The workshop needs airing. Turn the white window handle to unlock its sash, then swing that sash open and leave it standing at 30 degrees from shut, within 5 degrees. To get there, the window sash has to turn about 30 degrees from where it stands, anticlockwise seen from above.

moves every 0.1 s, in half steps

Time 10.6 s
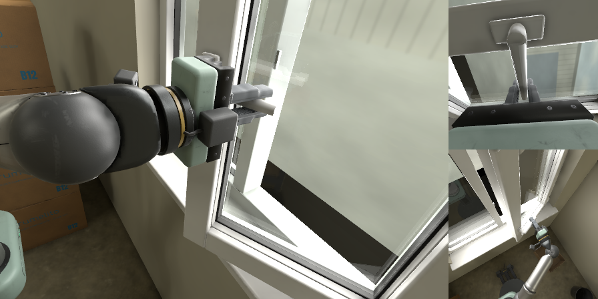C533 R517530331578501563501400500016e396565331

R486492466498490498500
R493492479499496496500
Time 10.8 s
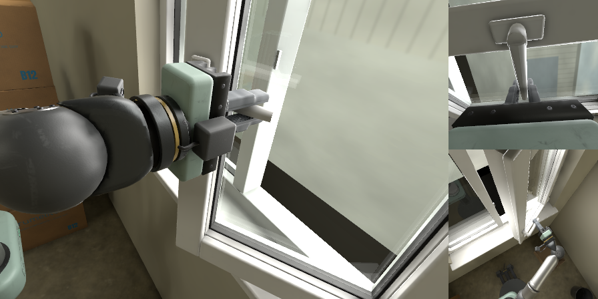C533 R515530327574501567502400500016e400569326

hold
hold
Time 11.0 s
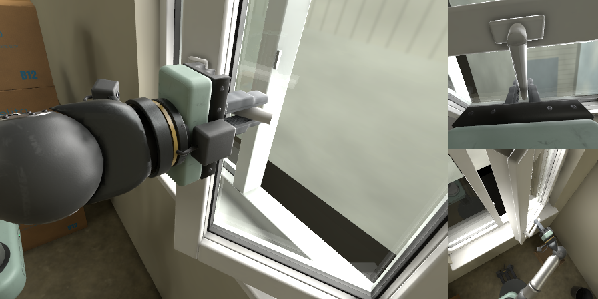C533 R515530326574501567502400500016e400570325

hold
R500492498499500496528
